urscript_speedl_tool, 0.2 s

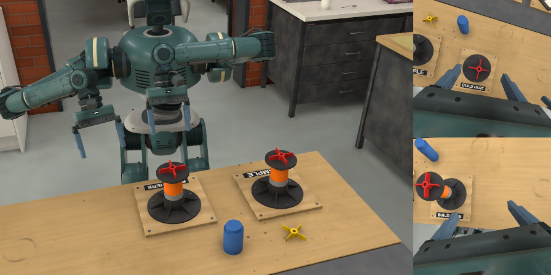R -301 705 1074, 24 88 -41, -85 -1 -52, 110. L -100 634 1069, 10 90 -42, -96 -3 -29, 90. Base. Camera 921, 0 53 85, 100 0 0

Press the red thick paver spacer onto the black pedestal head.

halt
